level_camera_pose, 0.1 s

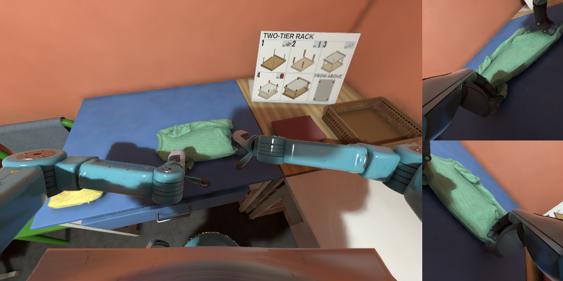R 103 521 318, -3 100 8, -31 -8 95, 7, tips 16 39 120, 21 59 122, 4 63 123. L -105 519 238, -1 100 9, 21 9 -97, 9, tips 16 -39 121, 21 -62 123, 4 -64 124. Base. Head 0 55. Camera 1314, 0 82 57, 100 0 0
R526630330497600508469492595007t500500500i500500500m500500500 L474630310499600509521509403009t500500500i500500500m500500500 B500500500 E500500

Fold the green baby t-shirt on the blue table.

R526630330497600509469491595000t503520492i499487496m500492498 L474630310499600508521509403000t502479491i500516495m500508497
